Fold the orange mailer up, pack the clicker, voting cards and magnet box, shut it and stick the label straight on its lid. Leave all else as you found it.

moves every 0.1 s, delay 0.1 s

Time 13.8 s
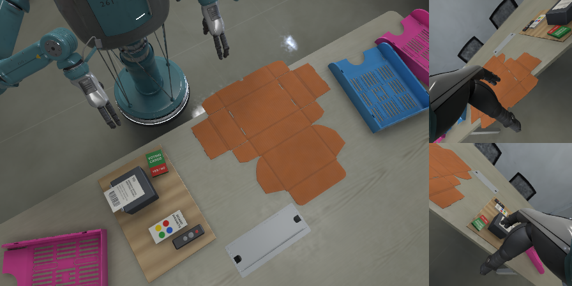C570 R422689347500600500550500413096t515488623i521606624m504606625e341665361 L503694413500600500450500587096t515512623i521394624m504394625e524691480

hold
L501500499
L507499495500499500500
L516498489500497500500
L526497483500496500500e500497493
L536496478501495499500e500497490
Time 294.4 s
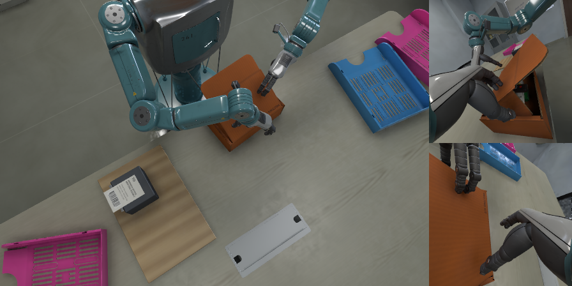C570 R536716343477597506597524496096t515488623i521603625m504606625e456685339 L549715385465592482537531587063t515492625i521414626m504414626e601690480

hold
hold
Li499504501
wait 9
R500501501 L500501501
R500506507501502505500 L498501505500498499500
R501512514501504510500 L495500510500496499500
R501514518501504511500 L496496509500496500500
R500514517501504510500 L497491506i501503500
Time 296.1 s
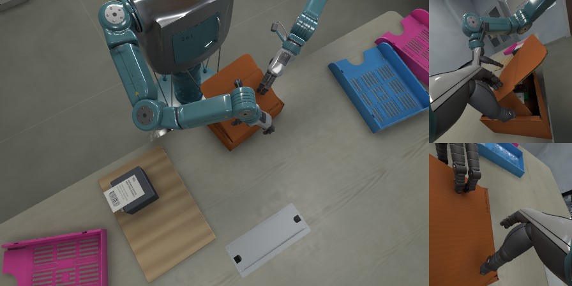C570 R536719347468594508594533493096t515488623i521603625m504606625e460686341 L548714388467592481534531589063t515492625i521415626m504414626e601689484

R498511511500504501500 L494487506501504497500
R497508505499503492500 L488487509501510493500i500499500
R496507502499502489500 L482489512501514491500i500497500
R496506501499502491500t503504501 L479492514502516490500
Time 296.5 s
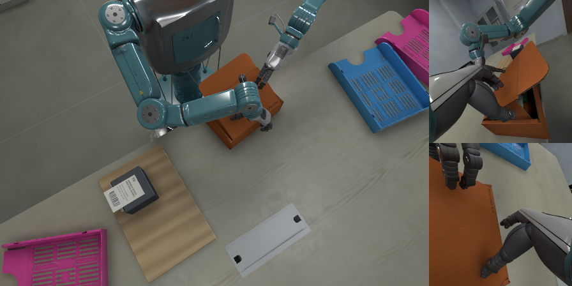C570 R535723351469595509594532488096t513485622i521603625m504606625e457689341 L544709391471594484543528586062t515492625i521416626m504414626e602687480

R497505501499501492500t503504502 L476497513502516490500
R497504501499501492500t503504502 L472502511501516490500
R498504500499501494500t503505502 L468507509501515489500
R499504500500500496500t503505502 L465511507501514488500
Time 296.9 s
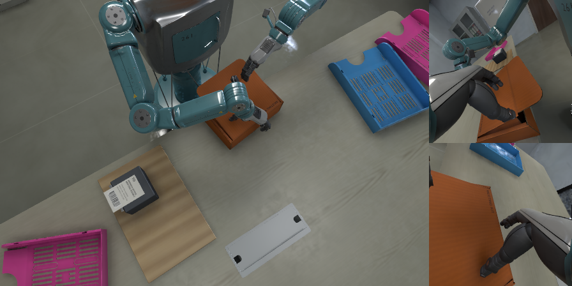C570 R534724352480598508597521486096t514486622i521603625m504606625e452692341 L534709397483598492566517573063t515492625i521414626m504414626e602688468

R499503500t504505502 L464513506500514488500
R499502500500500498500 L463514505500514489500
L463516499500512491500
L465519494500509493500
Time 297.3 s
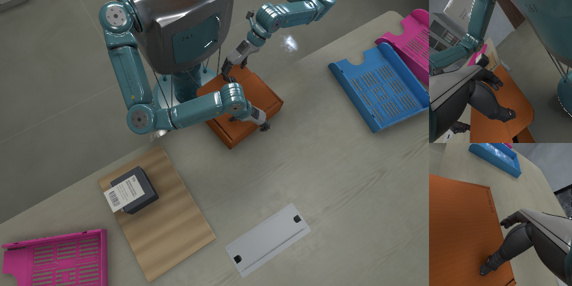C570 R534725351481598508597520486096t515487623i521603625m504606625e451693341 L518715399499600494582504558063t515492625i521414626m504414626e595693448

R500503501500500497500 L478524494
L493529498500501499500
R500501500499500498500 L500531500
Rt501502501 L501532501
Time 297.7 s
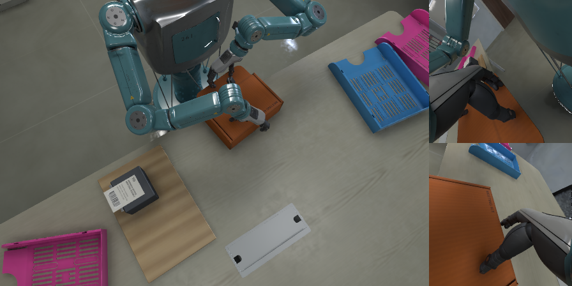C570 R534725352484598508597517486096t517489624i521603625m504606625e450694341 L511725397504600494585500553064t513493625i521414626m504414625e591699444

L501534500t503500500
Rt500502501 L501529500
R501500499500500501500t499502500 L502505500
R502498499501500503500t499502500 L502479500t499500499
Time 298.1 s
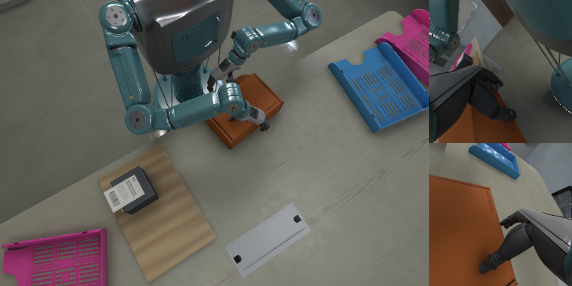C570 R534725352484598507598517486096t517489623i521603625m504606625e450694341 L510737398504600495585499553064t517493625i521414626m504413625e590703448

R503497499501499508500t500501500 L501463499e506479485
R504496499502498513500i501503499 L501462498
R505495500502498517500t500499500 L506471493498500499500t498500500
R506494500502497517500i502503499 L511483487497500498500
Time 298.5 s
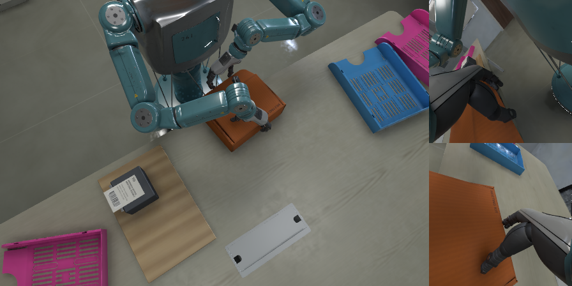C570 R535723351469595509594531488096t516490623i520605624m504606625e460688342 L511723397504600494585500552064t517492624i521414626m505413626e591696442

R505495500502497513500t500498500 L515493481495499498500t497500500m499501499
R503496500502497510500 L518500477494499497500t495501500
R501497501501496507500i504498501 L519503475494499496500
R501498501501495505500i504497502 L519503477494500496500t494501500
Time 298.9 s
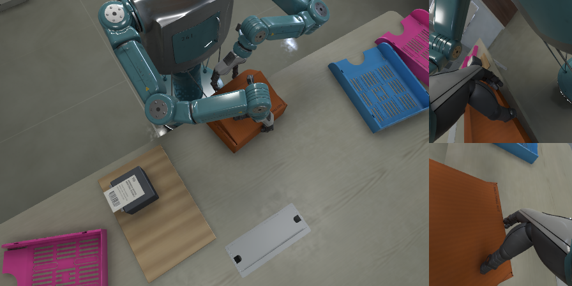C570 R536721350453588510587548491096t516489623i519609623m504606625e469683345 L517721390508599487585500553064t518493624i521414626m505414625e593693443

R501498500501495504500i504496502 L512501485495500498500m499501500
R501498500500495504500t499500500i503495502 Lt495500500
Ri503494502 Lt495500500m500500501
Lt495499500
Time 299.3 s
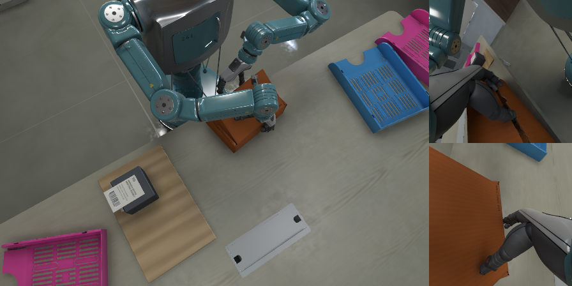C570 R537720350447585507585553496096t515488623i521609623m504606625e472681346 L520722385511598483585500553064t516494624i521414626m504414625e593693444

R500500501501499500500i502494502
Ri502495502
hold
R499500501500499499500i502495502 Lt496499500
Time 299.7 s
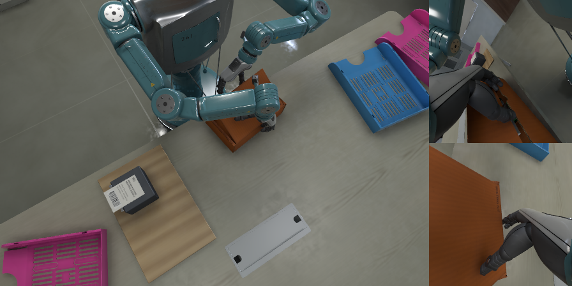C570 R537720350447585507585553496096t515488623i522606624m504606625e472681346 L520722385511598482585500553064t515493625i521414626m504414626e593693444

R499502502500501494500 L502500499500499500500
R499504503500502487500 L503500498500498500500
R498506504500503484500i501497501e471515489 L502499497500497500500
R497508504499503484500t501502501 L502498498500497500500t497499499
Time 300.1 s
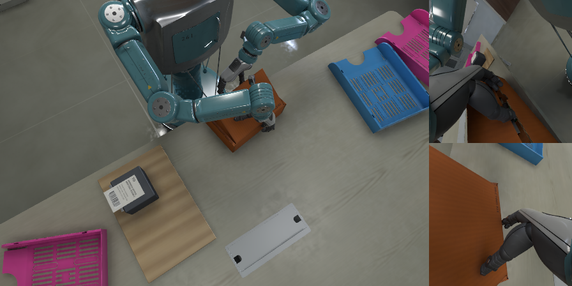C570 R537721350458591507591542494096t513485622i522603625m504606625e464685343 L521722385511598483584500555063t514492625i521414626m504414626e593693444

R496509503499502486500t502503501i501500500 L497494504
R496507503500501488500t502505502i500501500 L493489509
R497506502500501491500i500502499 L495482507503500502500t499501500
R498505501500501493500t502506502i500502499 L500481500507500505500t502501501
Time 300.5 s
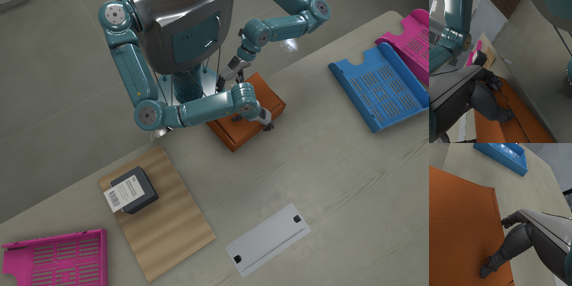C570 R537724351476597507596525490096t515485622i522603625m504606625e455690341 L519719387511598484583500556062t512491624i521414626m504414626e593692442

R499504501500500495500i500502499 L510488488510500507500t503501501
Rt502506502 L516499480510500507500
R500503500500500498500 L512509485507500505500t501500500
R500503500500500498500t502507502i499501500 L505516495504500503500
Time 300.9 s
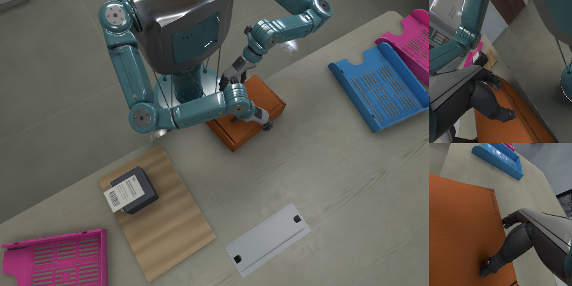C570 R536724351481598507598520490096t515485622i522605624m504606625e453692341 L523715382502600497583500556063t515493625i521414626m504414626e593690441

R499502500500500498500 L501519499502500501500
R500502500500500498500t502507502 L501519500501500501500
Rt501505502 L501512500
Lm500499500
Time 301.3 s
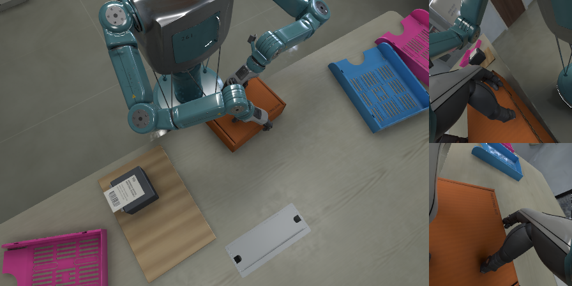C570 R536725351483598507598518490096t517491624i521606624m504606625e452693341 L523723382499600500583501556063t515492625i521414626m504414626e593694443

Rt499499500
Rt499497499
R500497500t499503500i500497501m500497500 L500500500501499499500t501499500i500502500m500503500
R499478500t499509500i500492501m500492500 L503486501500497500500t500493500i500508500m500509500
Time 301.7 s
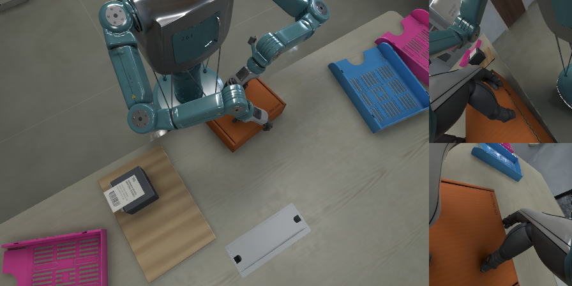C570 R536725351483598507598518490096t516491624i521605624m504605625e452692341 L523723382500600500583500556063t515492625i521414626m504414626e592694443

R498460499500500498500t499513500i500489501m500488500 L506472502499495501500t500490500i500512500m500512500
R494463496501497493500t500512500i500501500m500488500 L512473505497491503500t500490500i500512500m500512500
R488478492502494489500t500512500m500488500 L517482506495487505500t500490500i500512500m500513500
R485489489503493486500t500514500m500488500 L520487506495485506500t500490500i500513500m500512500
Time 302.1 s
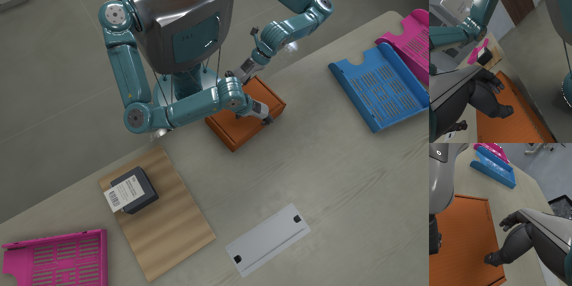C570 R534711350492599508599508495074t515507624i521603625m504590625e448689338 L528713383496600495574507567037t515481625i521429626m504429626e596690449

R484494489504493484500t500514500m500488500 L522488506495484505500t500489500i500506500m500506500
R483496488504492483500t500512500m500488500 L525490507496484504500t500496499m500502499
R483496488504492483500t500509500m500488500 L530491506498485503500t501488497i499509497m500506498
R483496488504492483500t500501500i500497501m500499500 L538493505501486501500t500498500i500503500m500502500
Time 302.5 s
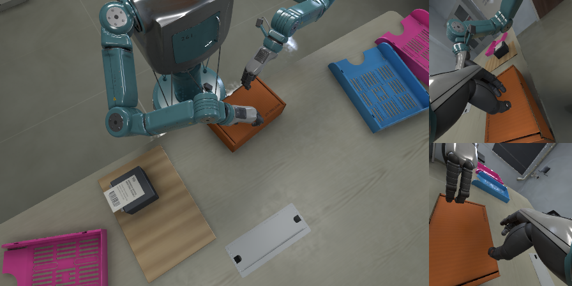C570 R528709345516598514598484506052t515522625i521603625m504575625e431695339 L539708386491599488556515581018t515470624i521437625m504437625e601688463

R483497488504492483500t501512497i500486503m500496499 L544495504505487498500t500496499i500503499m500501500
R483497488503492483500t500501500i500497500m500495500 L548496504507487497500t501488497i500507498m500503499
R483497488503493484500t499500500i500496499m500495500 L550496504507487497500t499500500i500499500m501500500
R483497488504493484500t499497501i500495498m500497500 L550496505507488497500t500496499i500502500m500502500
